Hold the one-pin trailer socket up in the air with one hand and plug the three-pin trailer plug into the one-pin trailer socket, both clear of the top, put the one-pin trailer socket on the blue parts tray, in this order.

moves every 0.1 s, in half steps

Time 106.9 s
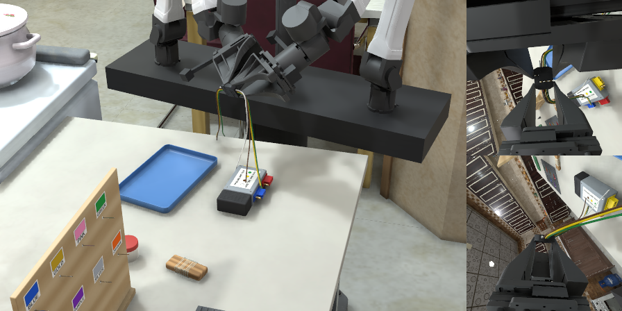C532 R496678600517511402548586518032 L498676602417551476548586517032

R565418489474474481500 L502516590524536497500
R539448492485486488500 L500508558516522498500
R516472496493496495500 L501502528506510499500
R502488496498502498500 L499498510500504502500
R495498494500504502500 L496494496496498502500
R493500495500504502500 L496492496496498502500
L496492496
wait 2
R523468491491492493500 L491500531506512503500
R549438485482482486500 L489506564514526502500
R569406485472472479500 L488510596524540501500
R593374486463462472500 L492514630532554501500
R616340492452450465500 L497516661542566499500
R639312499444438462500 L502520691550578499500
R670300506438424464500 L511528710550590497500
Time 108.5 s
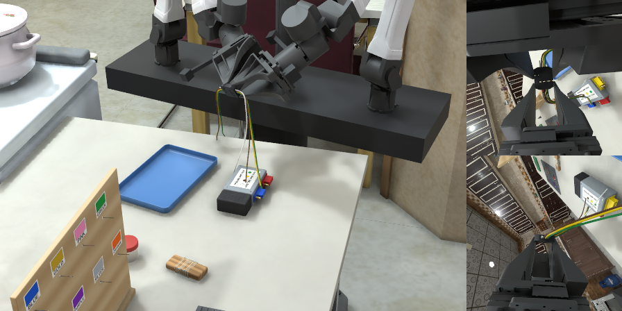C532 R496678600517511402548586518032 L498676602417551476548586517032

R500500500500500500500 L500500500500500500500
hold
hold
hold
hold
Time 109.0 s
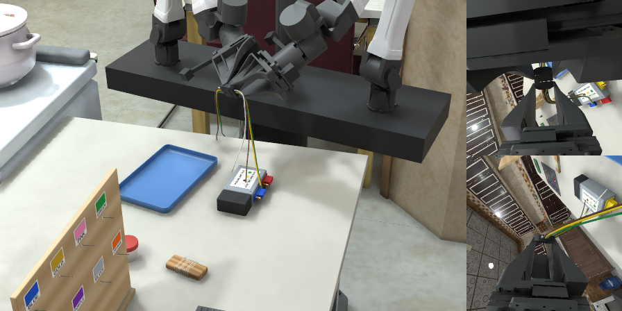C532 R495679600514513402547586518032 L498676600419551472549586515032

hold
R536460494487484487500 L495504551516520502500
R561428489478472480500 L495510585525534503500
R584398491467462473500 L497512617532548503500
R606364493458452466500 L498516651540560502500
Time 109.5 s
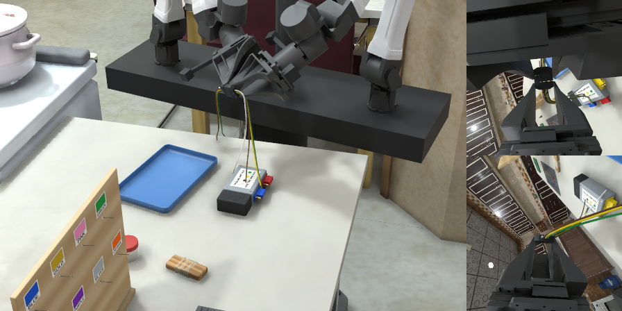C532 R496679600516512402548586518032 L498676602418551475548586515032

R629330498447442459500 L503518679548572501500
R649304504439432456500 L508522700554582500500
R666312508442422464500 L512528708550588499500
R676320509443416472500 L517536709546590495500
R664296506434424469500 L523544709557584490500
R645262502423436458500 L522544707571576486500
R641244503419436442500 L512526702572572496500
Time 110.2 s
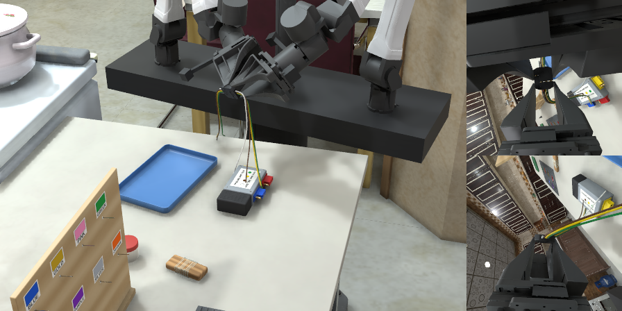C532 R497679600517513402546587519032 L498677603418551475549586516032

R646234506418434428500 L501504695569572505500
R662258511428426431500 L495494694553580510500
R681286515437416440500 L495492694538590514500
R683306514441414456500 L503510699535594504500
R678314511440416470500 L514530706540592496500
